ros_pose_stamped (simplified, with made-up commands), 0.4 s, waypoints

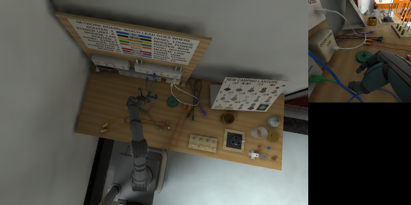R 623 29 99, 70 -5 -72, -25 -95 -19, 14, tips 13 21 105, 13 58 105, 5 36 62. Base. Camera 321 -19 1356, 19 2 -98, 18 -98 1
pose: {position: {x: 0.6232, y: 0.0286, z: 0.0988}, orientation: {x: -0.914, y: 0.154, z: -0.374, w: 0.038}}
gripper: {position: 0.0137}
thumb: {thumb_x: 0.0131, thumb_y: 0.0209, thumb_z: 0.1047}
index: {index_x: 0.0130, index_y: 0.0580, index_z: 0.1052}
middle: {middle_x: 0.0053, middle_y: 0.0363, middle_z: 0.0624}
base: {forward: 0.0000, left: 0.0000, turn_left: 0.000}

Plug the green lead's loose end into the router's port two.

pose: {position: {x: 0.5587, y: 0.0292, z: 0.1029}, orientation: {x: -0.913, y: 0.147, z: -0.377, w: 0.044}}
gripper: {position: 0.0143}
thumb: {thumb_x: 0.0131, thumb_y: 0.0207, thumb_z: 0.1048}
index: {index_x: 0.0130, index_y: 0.0590, index_z: 0.1052}
middle: {middle_x: 0.0053, middle_y: 0.0364, middle_z: 0.0625}
base: {forward: 0.0000, left: 0.0005, turn_left: 0.000}
